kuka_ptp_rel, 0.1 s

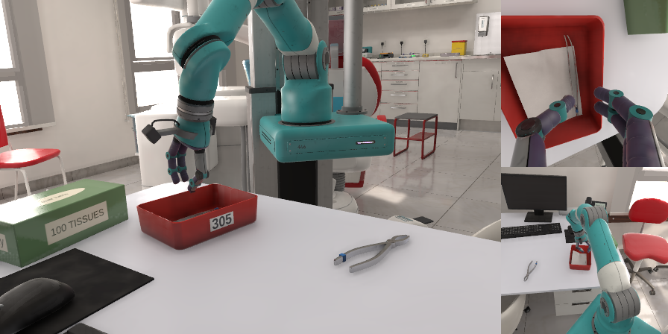R joints 33 53 73 -39 72 102, 412 -307 83, -25 -18 -95, -78 -55 31, 21, tips 0 -18 122, 10 17 123, -10 17 123. Torso joints 495. Camera 1170 -277 293, -96 11 -25, 12 99 -4

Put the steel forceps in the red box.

PTP_REL {A1 0.00, A2 -0.19, A3 0.08, A4 -0.02, A5 0.12, A6 -0.08}
GRIP(21.0)
